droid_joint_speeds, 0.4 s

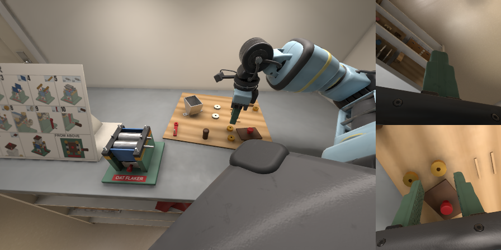R joints 136 92 -89 129 -80 103 10, 344 -422 82, 0 0 -100, 48 -88 0, 40. L joints 166 69 -98 113 120 -115 34, 374 362 248, 0 0 -100, 26 97 0, 0. Torso joints 360. Base. Head -42 44. Camera 192 -55 385, 54 -48 -69, -67 -75 0

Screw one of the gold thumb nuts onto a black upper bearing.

[-0.23, 0.06, -0.14, 0.07, -0.23, -0.29, -0.03, 0.64, 0.00, 0.00, 0.00, 0.00, 0.00, 0.00, 0.00, 1.00, 0.000, 0.000, 0.000, 0.000, 0.00, 0.00]
